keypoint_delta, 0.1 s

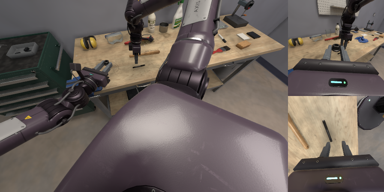R -54 466 549, -6 99 -8, 11 -7 -99, 38. L -181 334 361, 30 13 95, 95 3 -30, 28. Camera 561, 0 87 49, 100 0 0

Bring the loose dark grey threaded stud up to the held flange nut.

R509529516504497516522505519 L508507489452471519502474499
